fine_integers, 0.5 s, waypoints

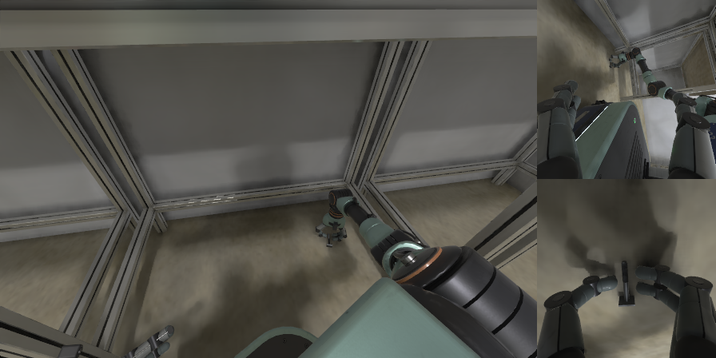R 403 -571 7, -6 6 -100, -70 -71 0, 22, tips 0 -20 129, 12 19 131, -12 19 131. L 316 63 316, 16 -96 -24, -30 -28 91, 126, tips 0 75 145, 12 -74 147, -12 -74 147. Base. Head -34 40. Camera 121 -49 798, 63 -43 -65, -56 -83 0
40290,-57102,654,-28732,11725,1294,2162,0,-1982,12935,1152,1857,13082,-1151,1922,13068,31594,6271,31591,18198,-1710,3623,12610,0,7508,14547,1152,-7404,14656,-1151,-7404,14656,0,0,0,-6000,6998

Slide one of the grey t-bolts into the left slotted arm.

40382,-57177,19,-28791,11605,1268,2212,0,-1969,12937,1152,1887,13092,-1151,1897,13090,31543,6295,31632,18193,-1710,3624,12610,0,7516,14543,1152,-7410,14652,-1151,-7410,14652,49,-8,2,-5854,7065
